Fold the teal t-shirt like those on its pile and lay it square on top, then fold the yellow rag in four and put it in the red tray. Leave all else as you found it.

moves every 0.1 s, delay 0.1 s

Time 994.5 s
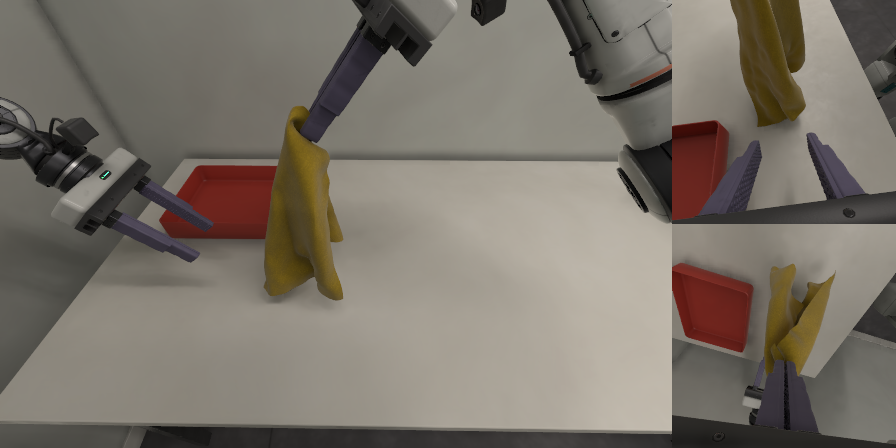C545 R487536328443582499518512402002e575530301 L437586328564577501501500400060e366545258 E500545

R500500500513481500500
R500500500515479500500
R500500500516478500500
R500500500517476500500
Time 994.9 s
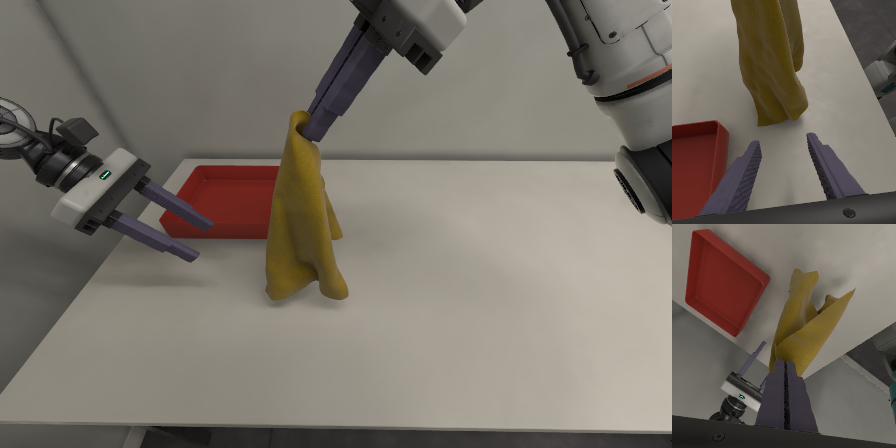C545 R487536328443582500546532417002e574531301 L437586328564577501501500400060e366545258 E500545

R500500500518474500500
R499500500519473501500
R499500500519472501500
R500500500520471500500
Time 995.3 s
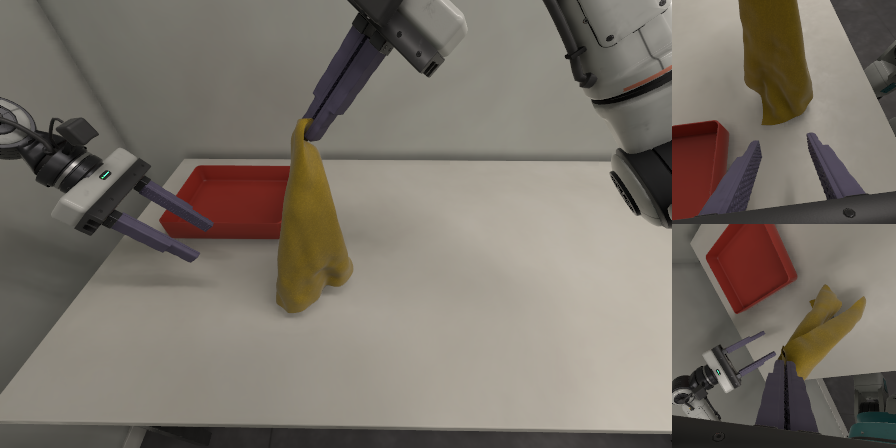C545 R487536328442582500573551454002e574532301 L437586328564577501501500400060e366545258 E500545

R500500500521470500500
R500500500521470500500
R500500500521469500500
R500499500522469500500e503496499
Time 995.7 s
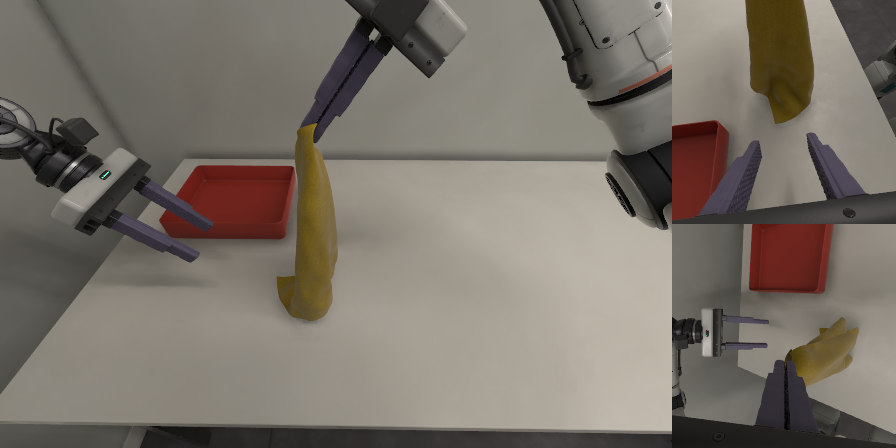C545 R487537328443582499582557508002e573532301 L437586328564577501501500400060e366545258 E500545

R500499500522469500500
R501500500521470500500
R500500500521470500500
R500500500521470500500
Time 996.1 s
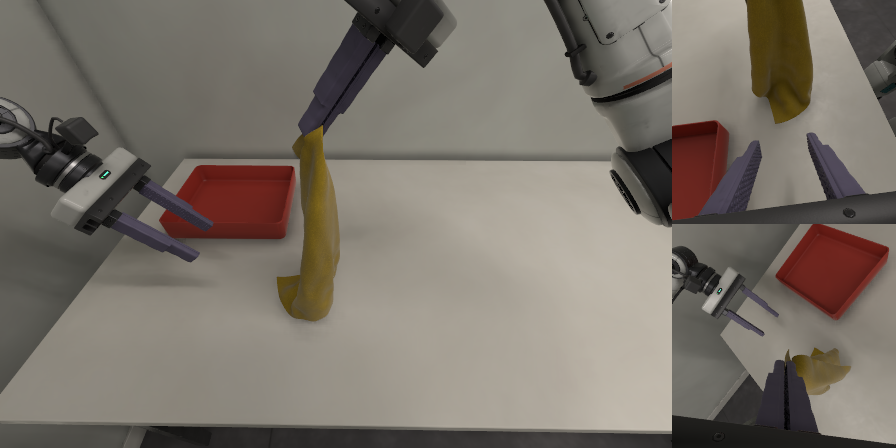C545 R487536328443582500565545561002e574531301 L437586328564577501501500400060e366545258 E500545

R500500500520471500500
R500500500519473500500
R500500500518474500500
R500500500517475500500
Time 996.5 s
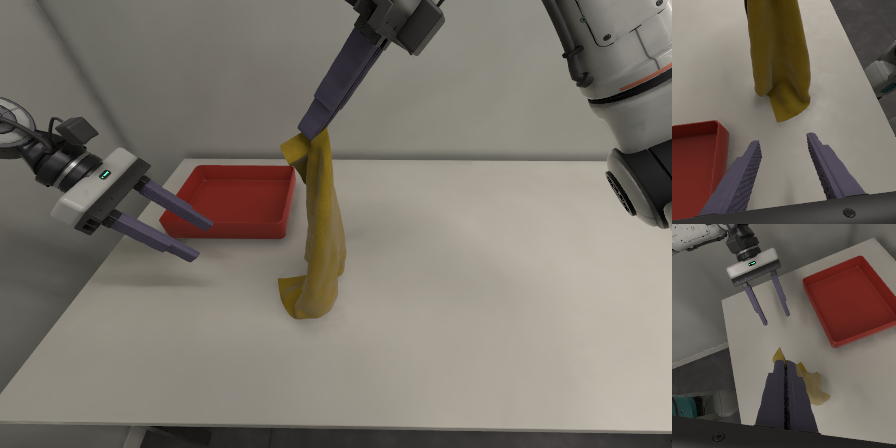C545 R487536328443582500532523592002e573532301 L437586328564577501501500400060e366545258 E500545

R500500500516476500500
R500500500515478500500
R500500500514480500500
R500500500513482500500e503499499
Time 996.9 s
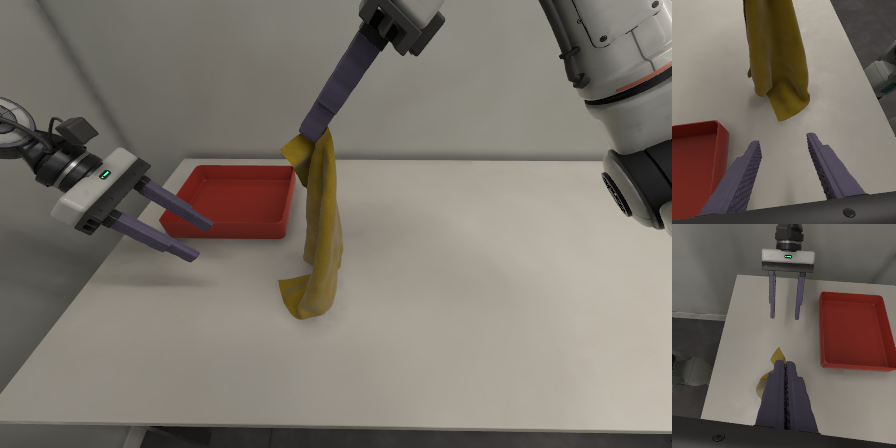C545 R487536328443582499499500600002e573532301 L437586328564577501501500400060e366545258 E500545

R500500500510485500500e506495498
R500499500506492500500
R500500500502497500500
hold
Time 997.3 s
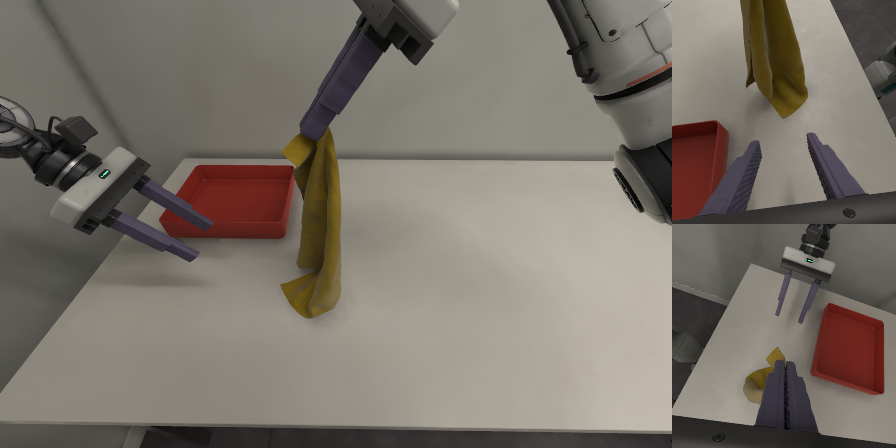C545 R487536328443582500485490598002e574530301 L437586328564577501501500400060e366545258 E500545

hold
hold
hold
hold
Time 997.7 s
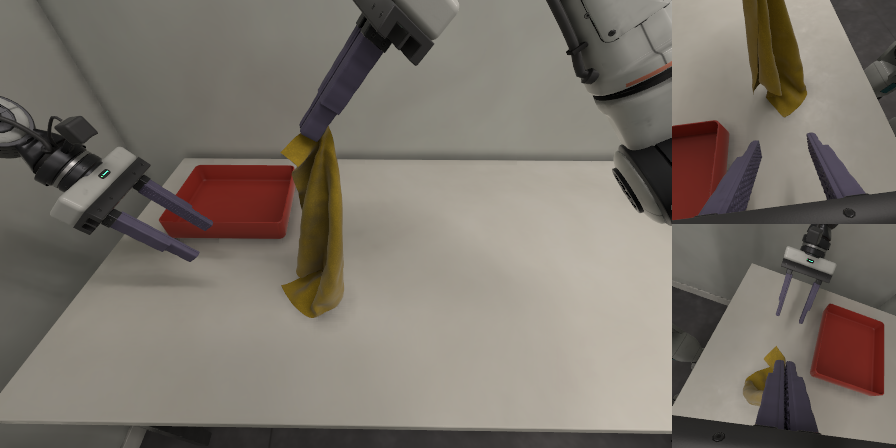C545 R487536328443582499485490598002e574530301 L437586328564577501501500400060e366545258 E500545

hold
hold
hold
hold
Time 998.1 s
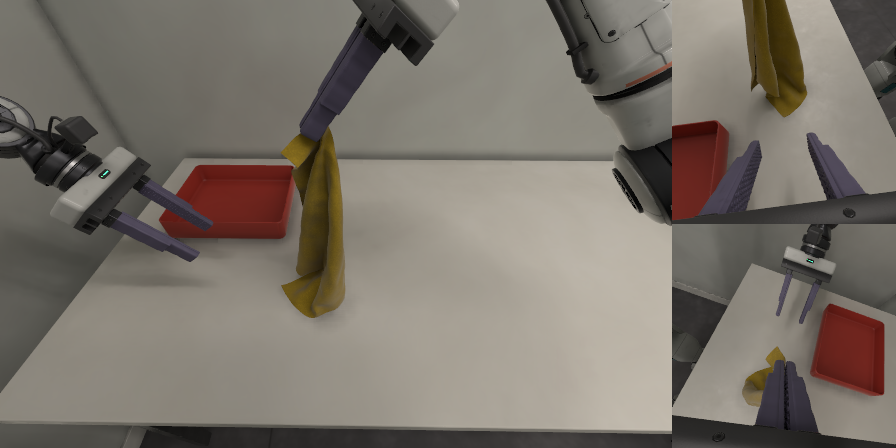C545 R487536328443582499485490598002e574530301 L437586328564577501501500400060e366545258 E500545

hold
hold
hold
L501500500500500499497
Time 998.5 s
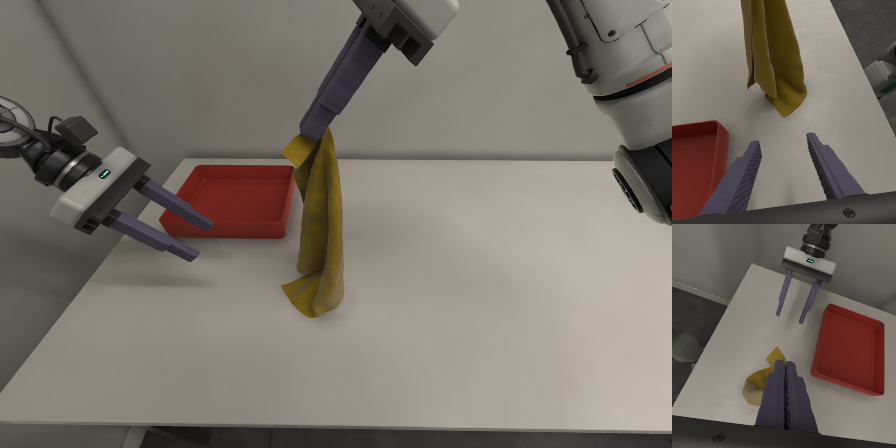C545 R487536328443582499485490598002e574530301 L437586328564577501501500400060e366545258 E500545

L506501503500500496500
L511503507500500494500
L520506511500500493497
L527509515500500492494
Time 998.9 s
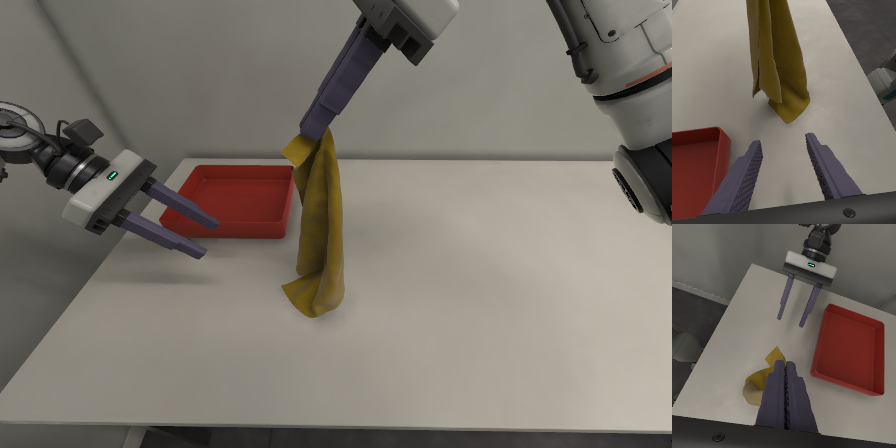C545 R487536328443582499485490598002e574530301 L442587331570572501501500400054e368548261 E500545

L532512519500500492500
L535513521500500492497
L537513521501500493500
L537513521501500493497
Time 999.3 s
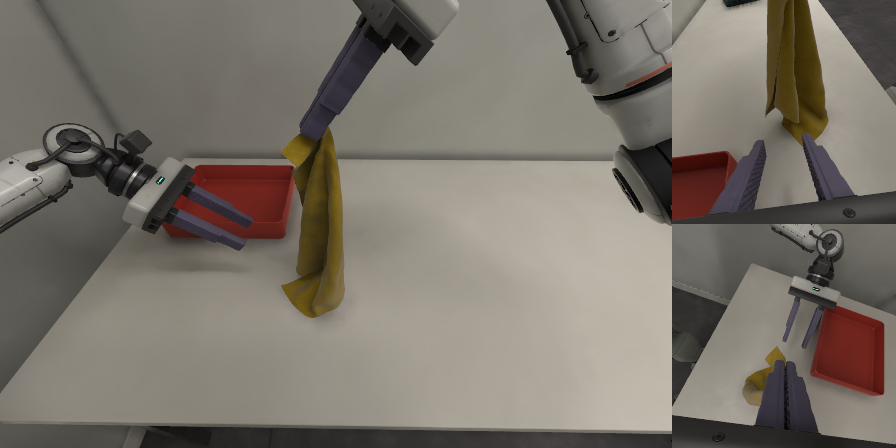C545 R487536328443582500485490598002e574530301 L457593339578563500500500400048e375555270 E500545

L533512519500499492500
L529510517500499492497
L521506513501499493500
L514504508501499493500
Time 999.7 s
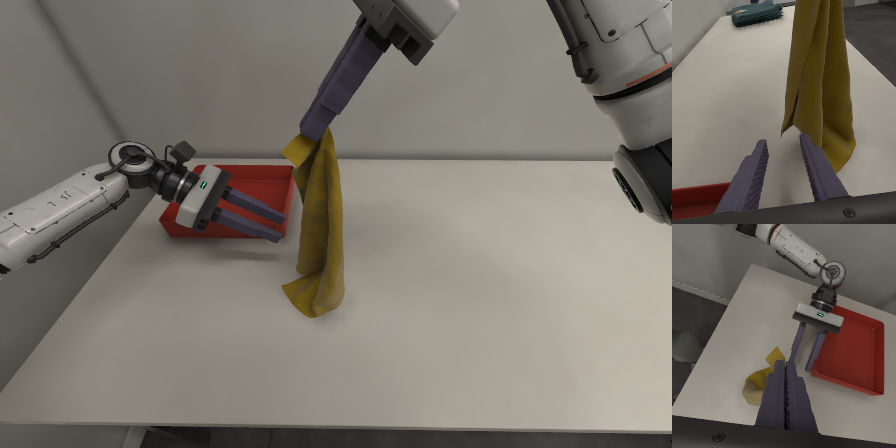C545 R487536328443582500485490598002e574530301 L469597347584554500500500400042e384562277 E500545

L507501504
hold
L500499501500500500500
hold
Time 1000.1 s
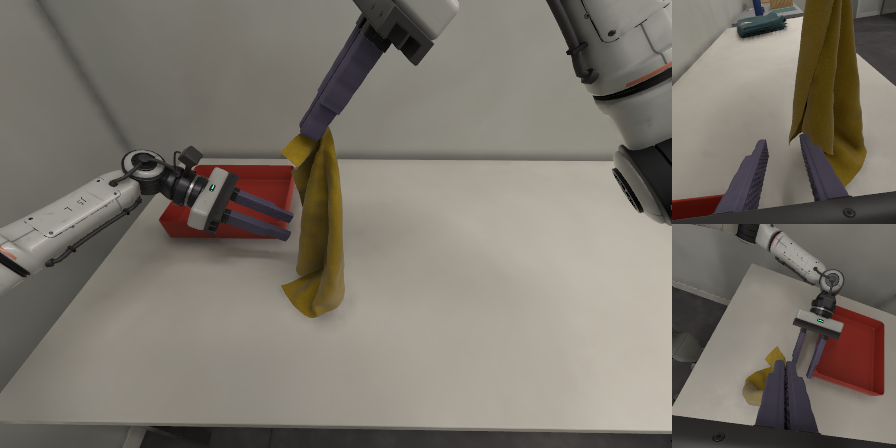C545 R487536328443582499485490598002e574530301 L471597348586550501501500400042e385563277 E500545

hold
L506507498500507500500
L512515497500515500500
L518521497500518500500
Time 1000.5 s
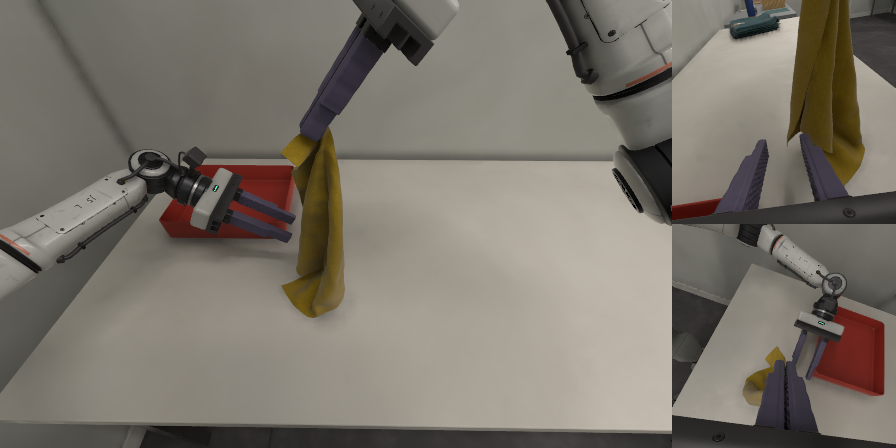C545 R487536328443582500485490598002e574530301 L474601347586550491490500401042e391564282 E500545

L521522497500516500500
L523519496500510500500
L522514496
L517510496
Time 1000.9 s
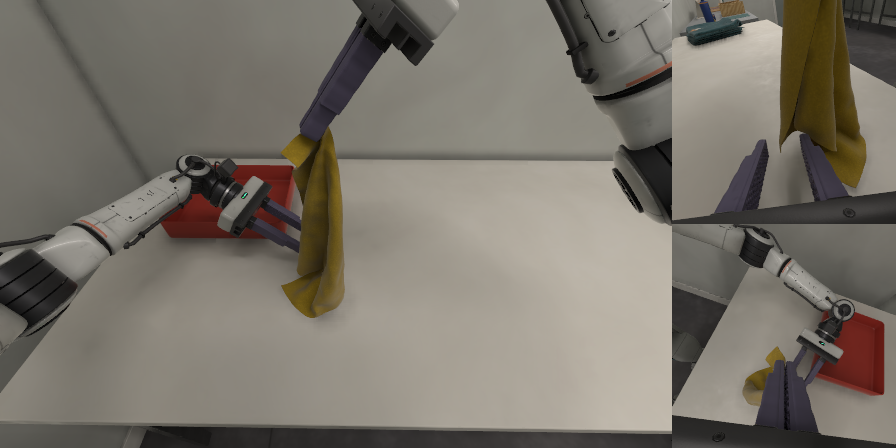C545 R487536328443582499485490598002e574530301 L483609346584549477474500403042e405566289 E500545

L513506497
L508504499
hold
L500500500
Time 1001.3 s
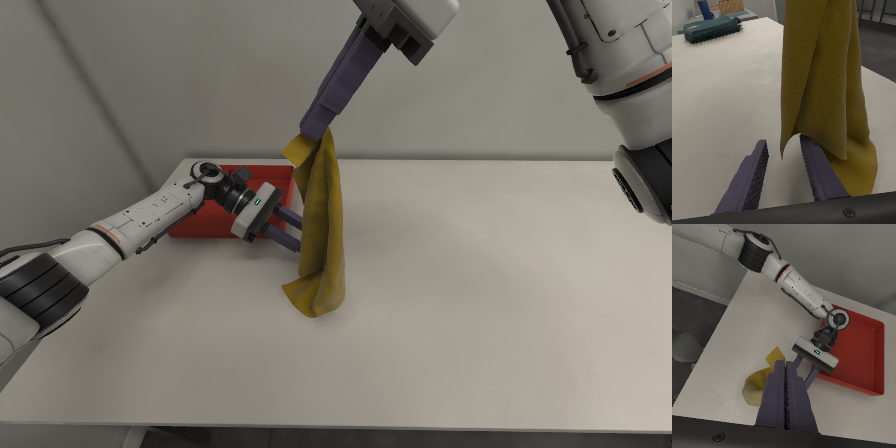C545 R487536328443582499485490598002e574530301 L487610345584550478475500403042e406567289 E500545

hold
hold
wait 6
L499497501500500500491
L499494501500500500482
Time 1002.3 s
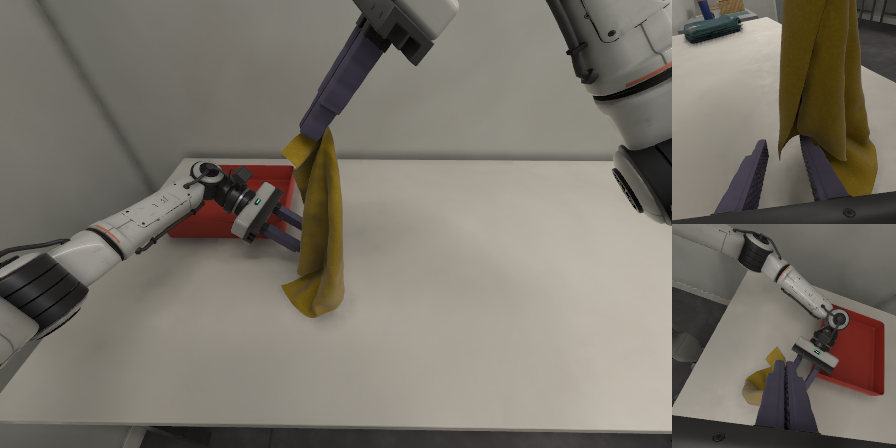C545 R487536328443582499485490598002e574530301 L487610345584550478475500403042e406567289 E500545

L499493502
L499494502
L500496502
L500498501
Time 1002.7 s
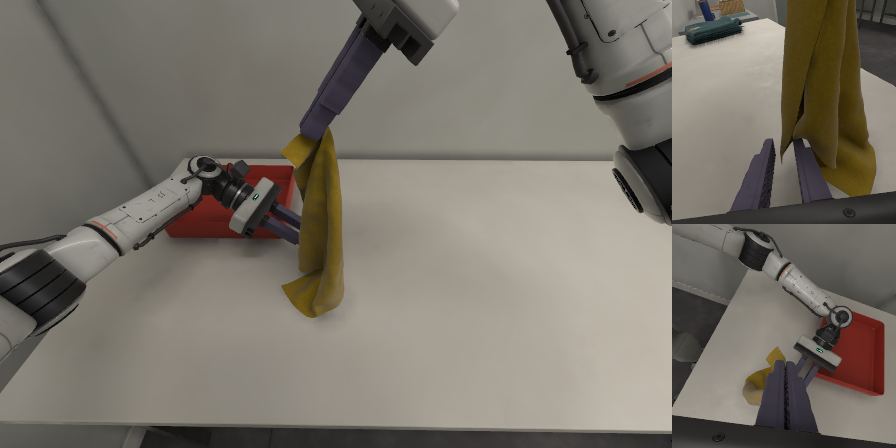C545 R487536328443582499485490598002e574530301 L486607346584550478475500403024e406566290 E500545

hold
L500500500500500500476
hold
hold
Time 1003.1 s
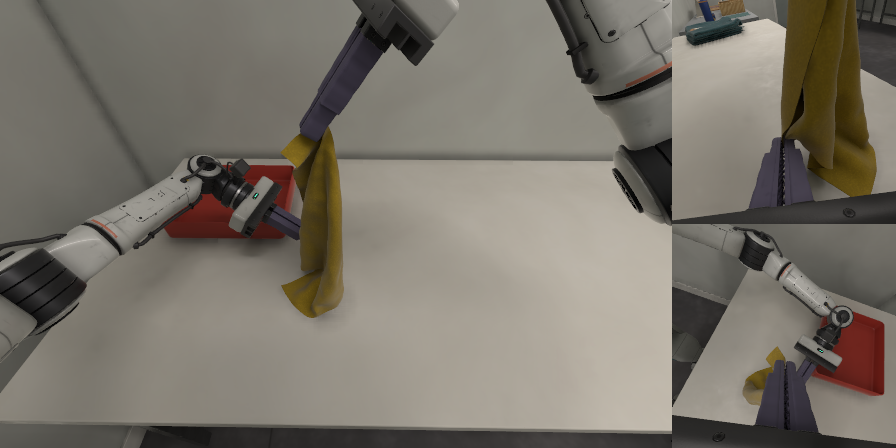C545 R487536328443582499485490598002e574530301 L486607346584550478475500403002e406566290 E500545

hold
hold
hold
hold
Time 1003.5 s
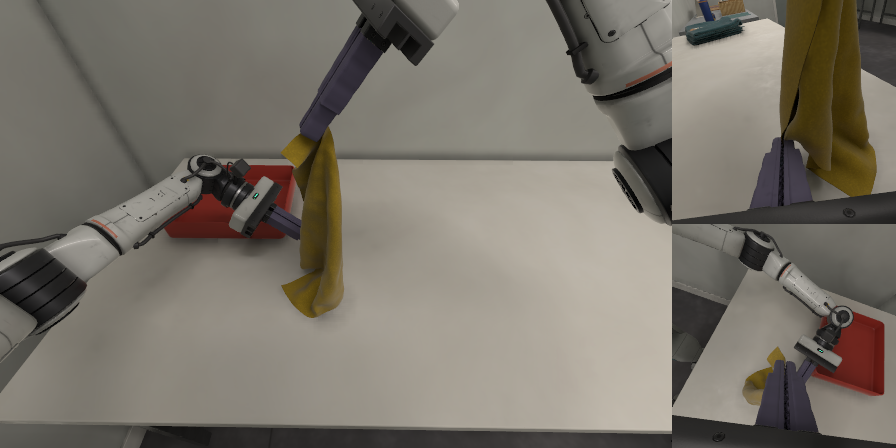C545 R487536328443582499485490598002e574530301 L486607346584550478475500403002e406566290 E500545

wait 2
R506500499500500502500 L495498497501499502500
R513501498499501503500 L490496494502498505500
R517501497499501504500 L486495492503497506500
R519501496499501504500 L484493491503497506500
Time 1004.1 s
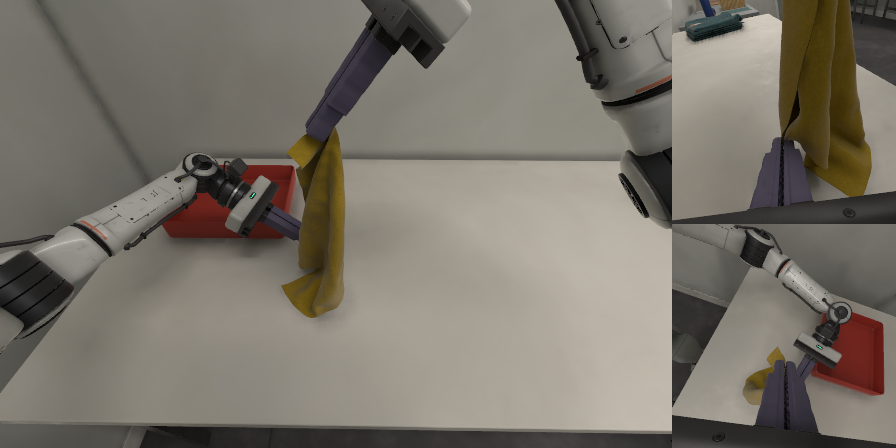C545 R490536328441580499486490599002e579534300 L484606344582554481477501403002e399565287 E500545

R521502496498501505500 L483490491503497507500
R523502496498501505500 L483487490503497507500
R525502496498501506500 L483484489504496508500
R526502495498501506500 L483480487504496509500
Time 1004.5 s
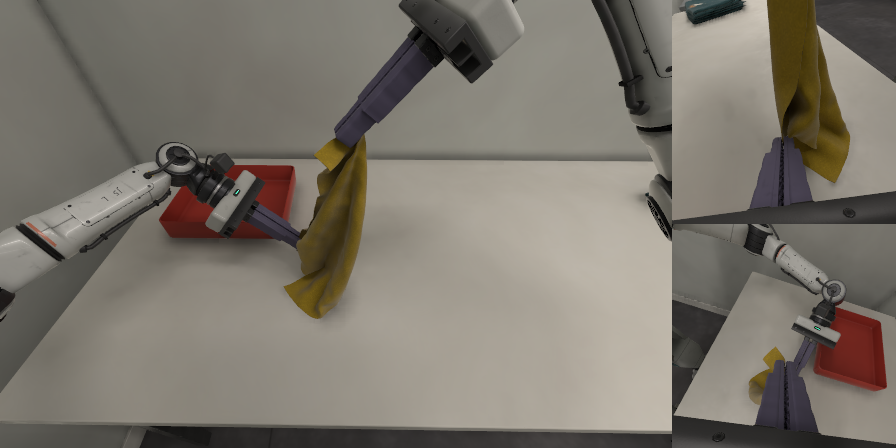C545 R500537326434575499488491599002e590540295 L476601340576564488482504402002e387560281 E500545

R528503495498501506500 L485476487504496509500e478477488
R529503495498501507500 L487473487504496509500
R530503495498501507500 L489468487504496510500
R530503495498501507500 L491465486504495511500
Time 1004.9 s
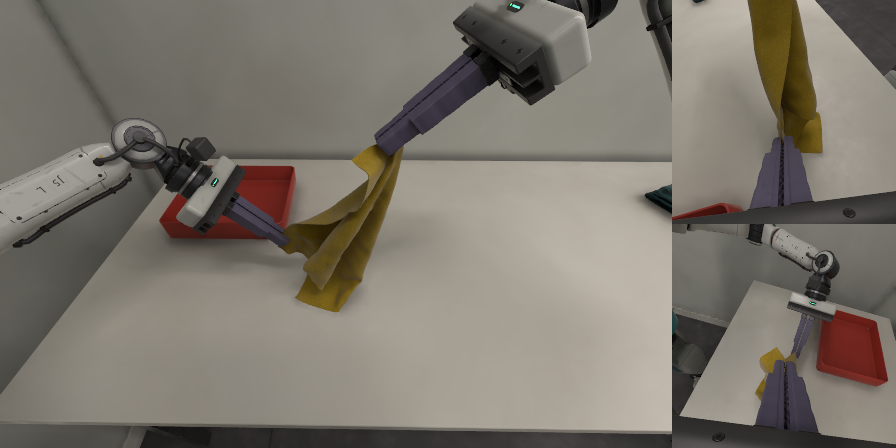C545 R512539324427568498491493599002e601547288 L470591334567574498488508401002e379550276 E500545

R530502494498501507500 L494462486505495510500
R531502494498501507500 L498459485505496510500
R530503495498501507500 L501457486504496510500
R529503495497501506500 L505457487504496510500
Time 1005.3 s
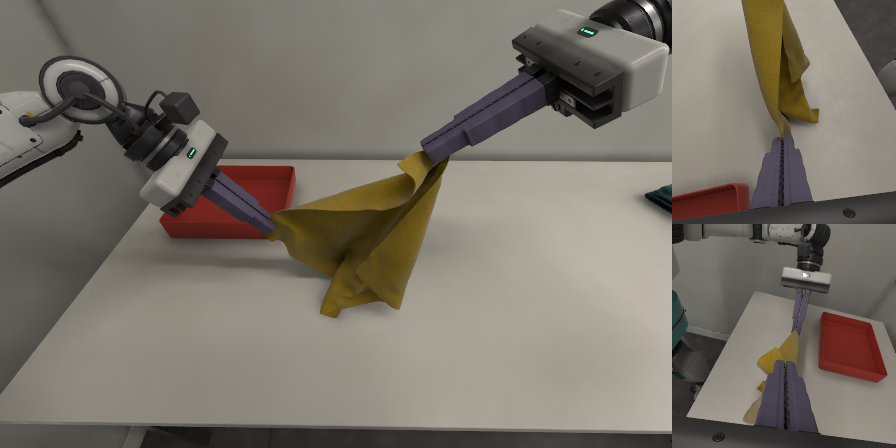C545 R526540322420559498494495600002e611553277 L468573328554584509493514401002e378539277 E500545

R528502495497501506500 L508457488504496510500
R527502495498501506500 L510457488504496509500
R525503496498502506500 L513458488504496508500
R523502496498501505500 L515460489504496508500e524463514
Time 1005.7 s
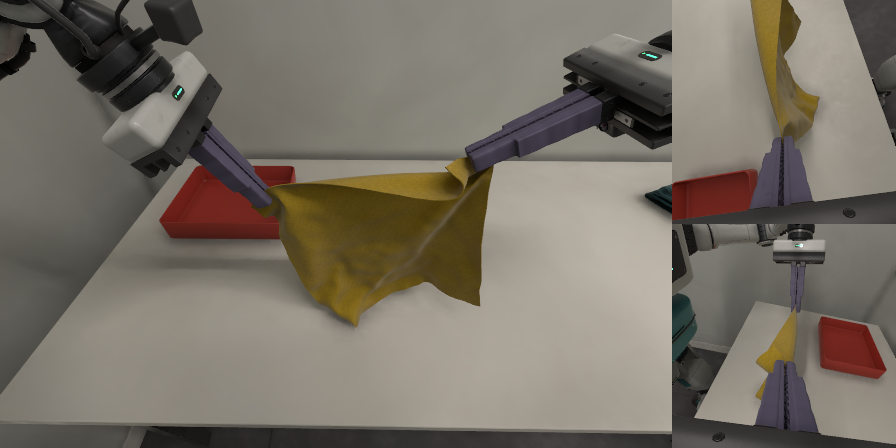C545 R538541320414551498497498600002e618557267 L472554322541590517497520402002e385526283 E500545

R522502496499501505500 L516463491503496508500
R520502497499501504500 L516467491503497507500
R517502497499501503500 L516471492503498505500
R514501498499500503500 L513475494503498504500
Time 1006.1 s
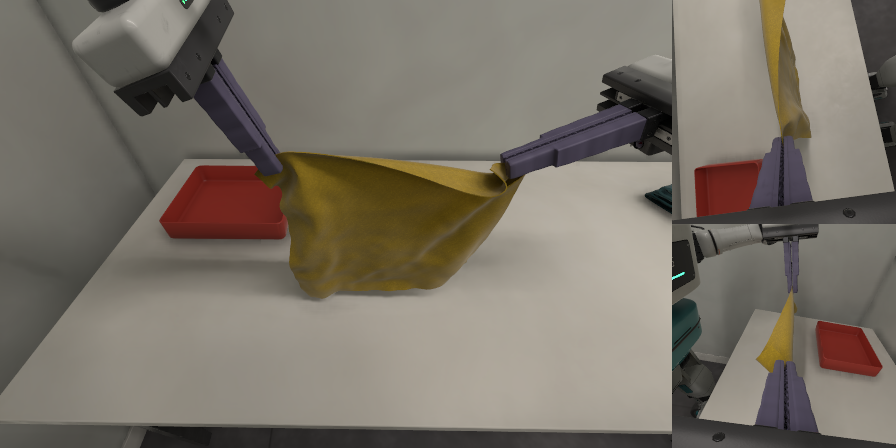C545 R547542318411545499499499600002e621558260 L479539318529593523499524403002e396511288 E500545

R509501499 L508485496
L503495499500499501500
hold
hold
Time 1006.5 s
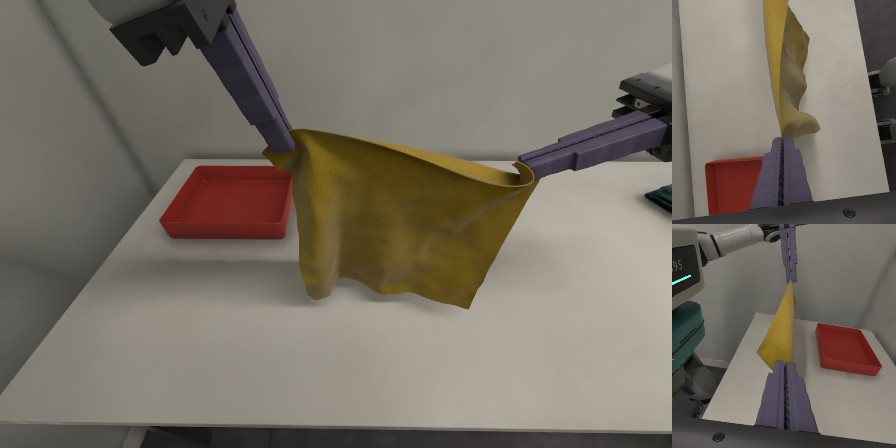C545 R550542318410543499499500600002e622558259 L482533317525593525501526403002e400508289 E500545

hold
hold
hold
hold
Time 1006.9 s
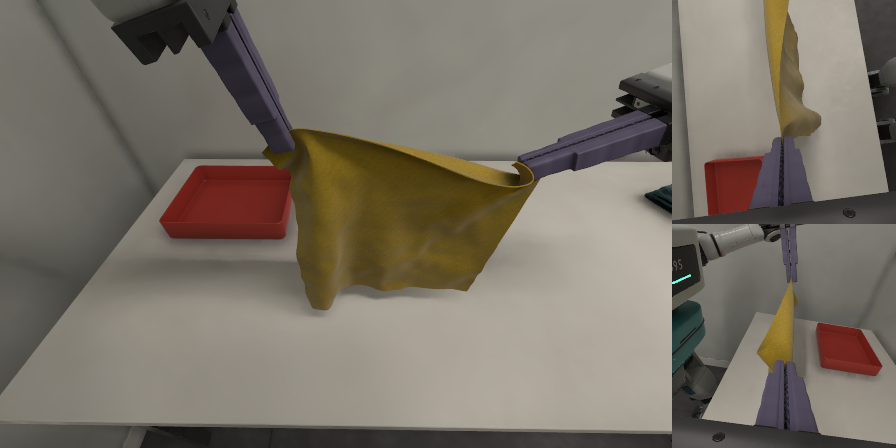C545 R550542318410543499499500600002e622558259 L482534317525593525501526403002e400508289 E500545

hold
hold
hold
hold
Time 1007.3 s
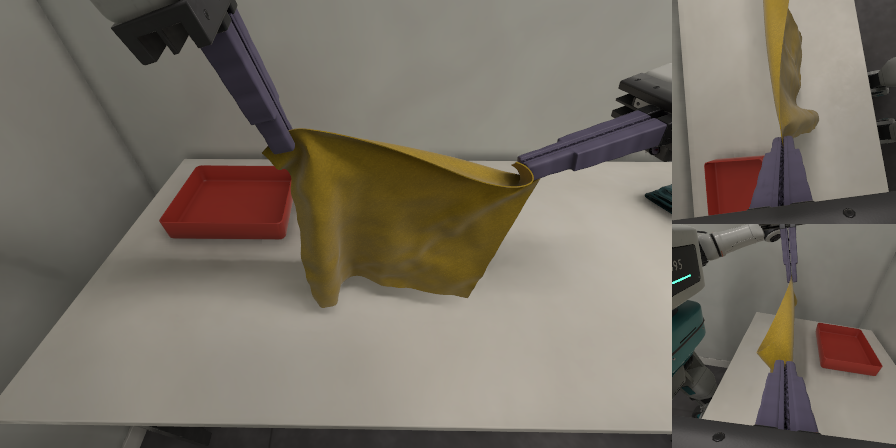C545 R550542318410543499499500600002e622558259 L482534317525593525501526403002e400508289 E500545

hold
hold
hold
hold
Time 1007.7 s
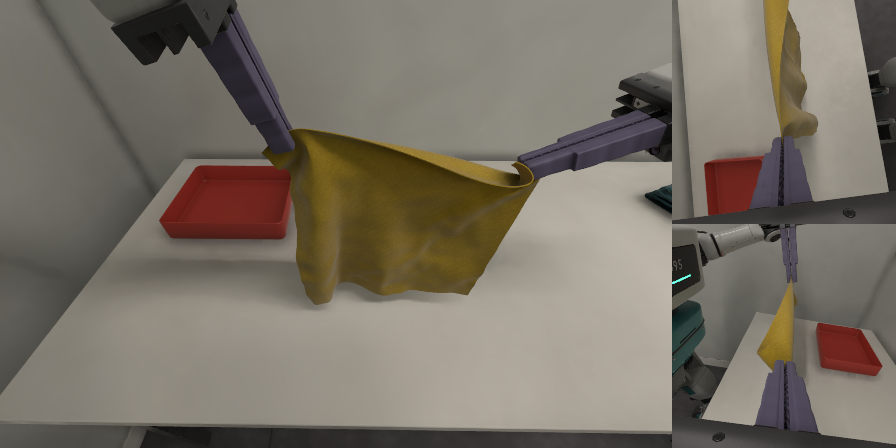C545 R550542318410543499499500600002e622558259 L482534317525593525501526403002e400508289 E500545

hold
hold
hold
hold
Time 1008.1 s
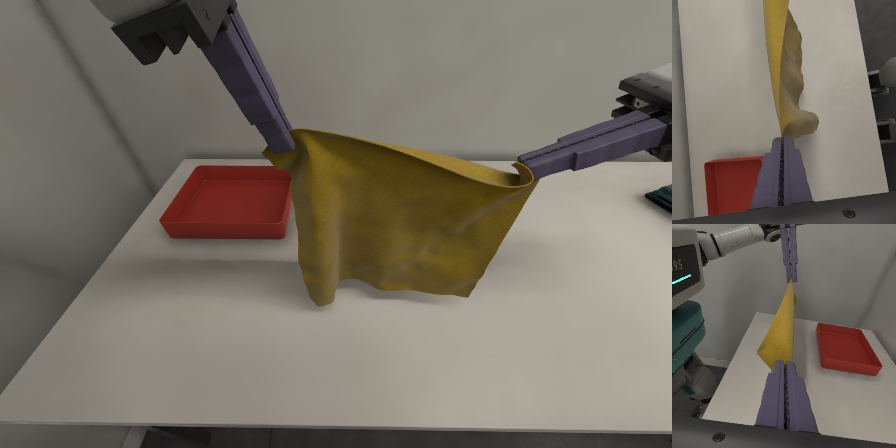C545 R550542318410543499499500600002e622558259 L482534317525593525501526403002e400508289 E500545

hold
hold
hold
hold
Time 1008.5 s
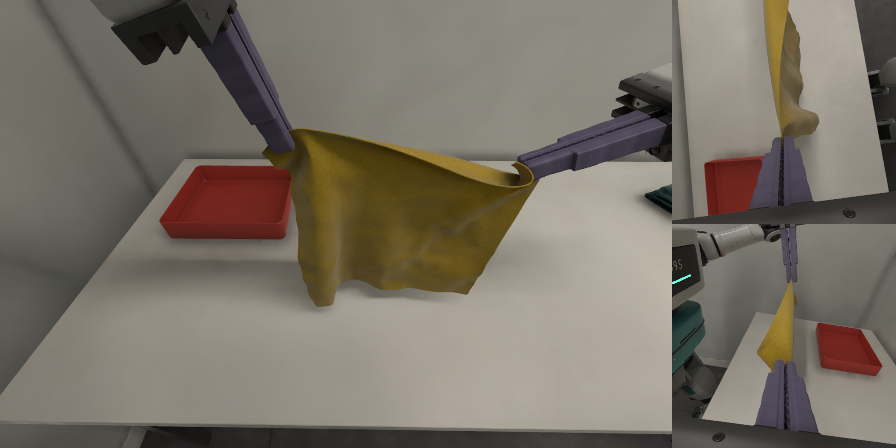C545 R550542318410543499499500600002e622558259 L482534317525593525501526403002e400508289 E500545

hold
hold
hold
hold
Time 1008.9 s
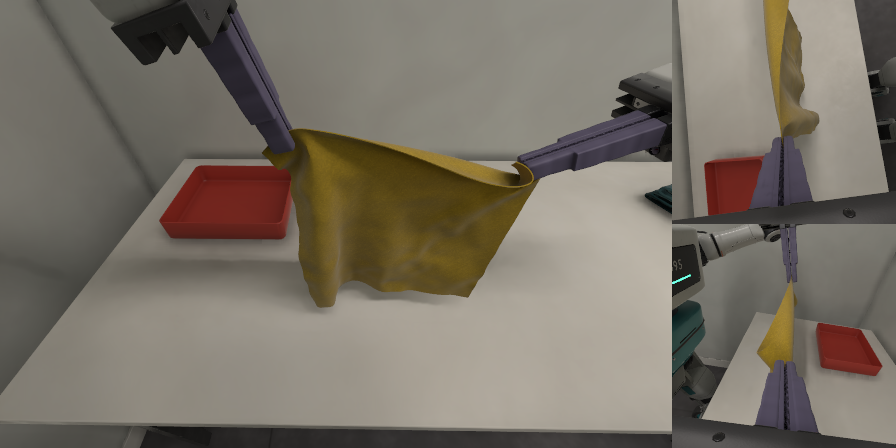C545 R550542318410543499499500600002e622558259 L482534317525593525501526403002e400508289 E500545

hold
hold
hold
hold
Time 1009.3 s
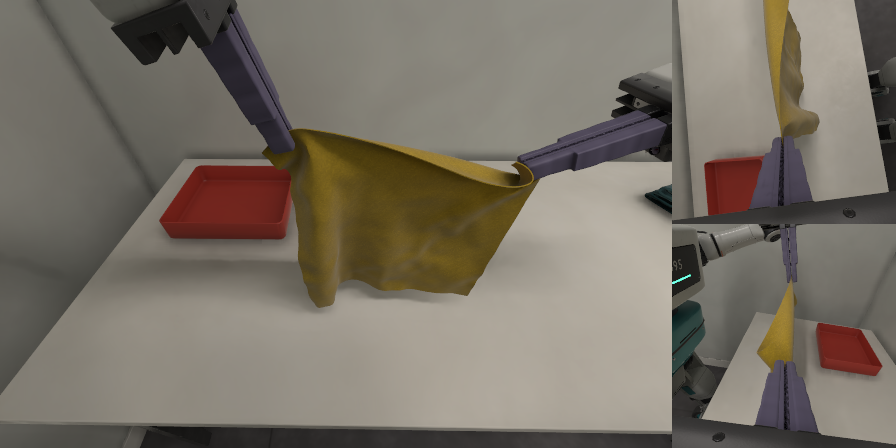C545 R550542318410543499499500600002e622558259 L482534317525593525501526403002e400508289 E500545

hold
hold
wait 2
R500500506500501501500 L499501506501499502500
R501501513500502501500 L499502513501499505500
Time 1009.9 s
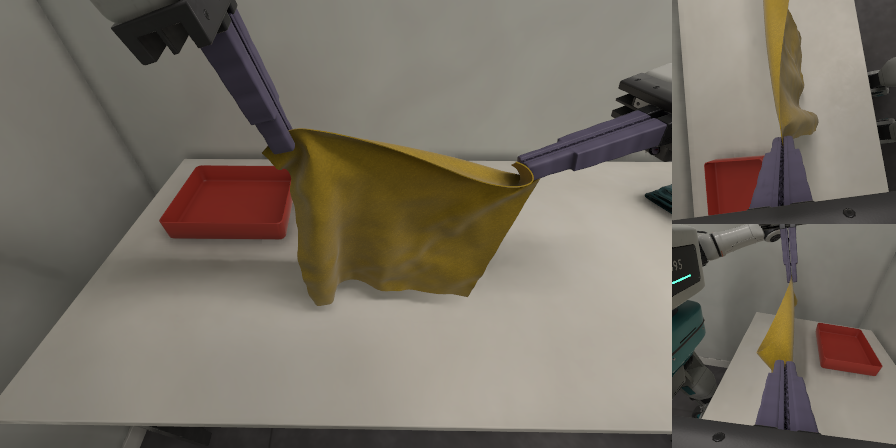C545 R550542318410543499499500600002e622558260 L482534317525593525501526403002e401507289 E500545

R501502518500502501500 L499503518502498507500e511489500
R501502521500502502500 L499504521502497507500e511484498
R501502523500502502500 L498503523503497508500e514486500
R502503525500503502500 L498504525503497509500e518485500
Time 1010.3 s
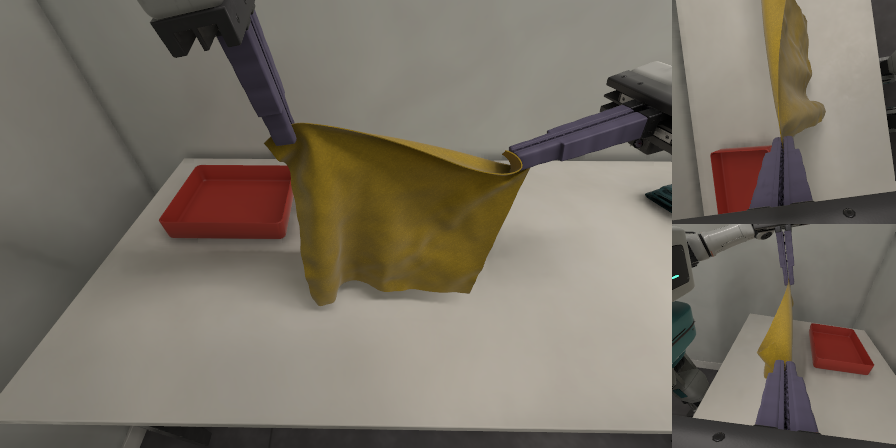C545 R550543326408540501501500600002e618559265 L481535325515595528501528404002e406502289 E500545

R502504527500503502500 L498505528503496510500e520484499
R502502529501504503500 L498504529503496510500
R502503529501504502500 L498504529504496511500
R502503529500503502500 L498505529504497511500
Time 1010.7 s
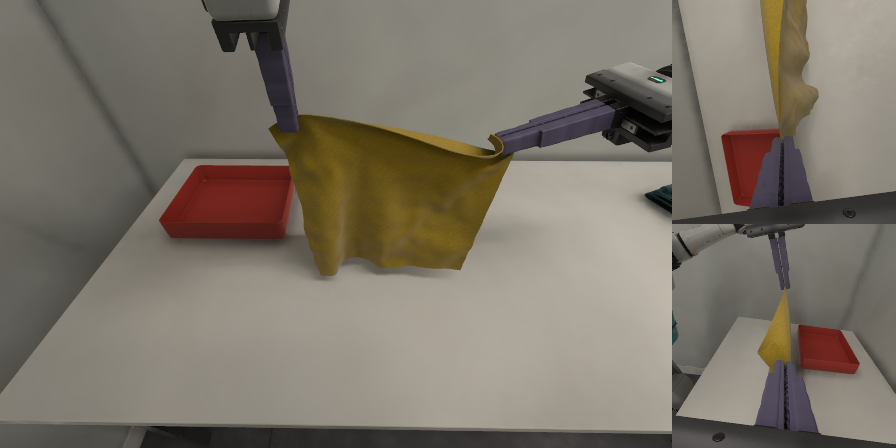C545 R551544338407537505506500600002e614559272 L480537337498595531502531405002e417497290 E500545

R501502528500503502500 L498505527503497510500e526493502
R501503526500504502500 L497505526503497509500e525490499
R502502524501503502500 L497503524503497509500
R502502522501503502500 L498503522503497508500
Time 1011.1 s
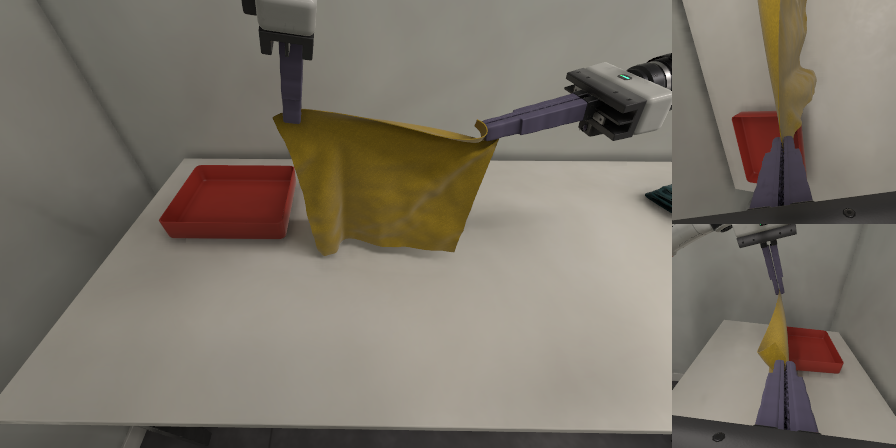C545 R551545350406533509510500600002e609557278 L479539349482592534501535406002e428494291 E500545

R501502519 L499504519503498507500
R501502515500502501500 L499503515502498506500
R501500508 L499501508
hold
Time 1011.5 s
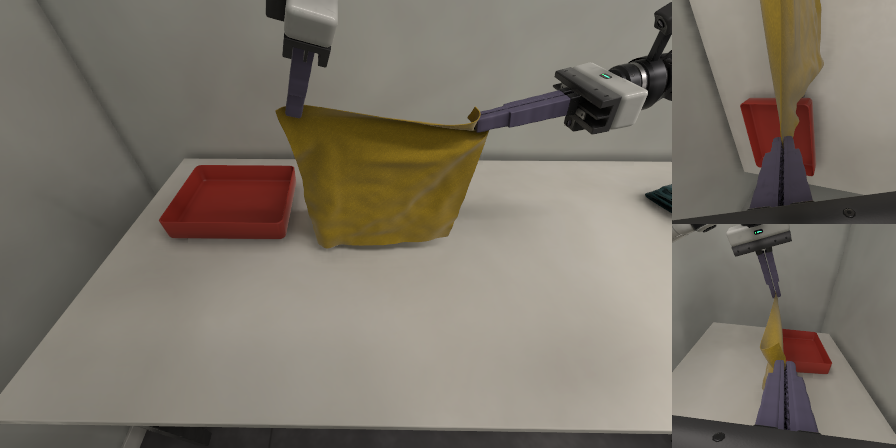C545 R552546357406531512512500599002e606555282 L479540356472589535501537407002e436496292 E500545

R500500500
hold
hold
hold
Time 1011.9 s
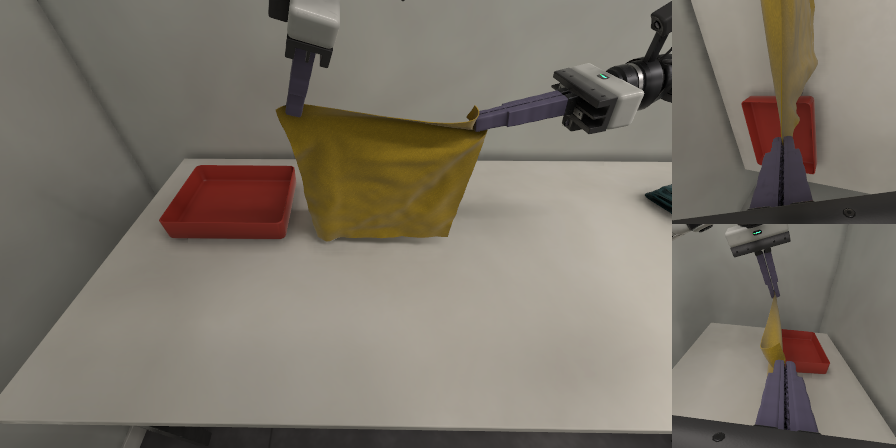C545 R552546358406531512512500599002e606555282 L479540357472589536501537407002e436496292 E500545

L500500500
hold
hold
hold
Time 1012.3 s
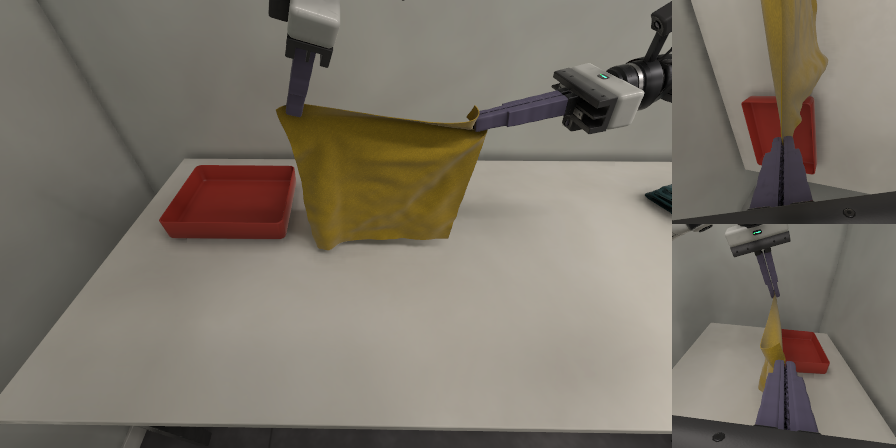C545 R552546358406531512513500599002e606555282 L479540357472589536501537407002e436496292 E500545

hold
hold
hold
hold
